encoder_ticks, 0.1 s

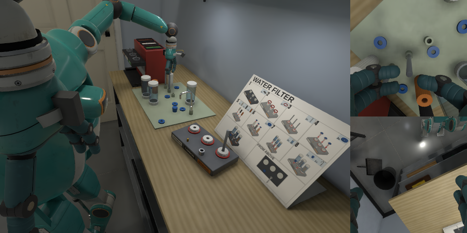R joints 101 109 -51 132 129 -104 -35, 260 -320 350, 0 0 -100, 0 100 0, 126, tips 0 -75 146, 12 74 147, -12 74 147. L joints 50 110 -61 86 -68 69 -115, 349 623 131, 1 -1 -100, -25 -97 0, 21, tips 0 19 129, 12 -19 131, -12 -19 131. Torso joints 468. Base. Camera 398 -478 571, -1 83 -56, 100 4 5
3199,3286,1468,3548,3514,863,1647,126,0,-75,146,12,74,147,-12,74,147,2613,3295,1355,3024,1277,2834,744,21,0,19,129,12,-19,131,-12,-19,131,468,0,0,2048

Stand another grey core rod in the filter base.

3199,3286,1468,3548,3514,863,1647,126,0,-75,146,12,74,147,-12,74,147,2611,3294,1354,3026,1276,2829,746,21,0,19,130,12,-19,131,-12,-19,131,468,0,0,2048
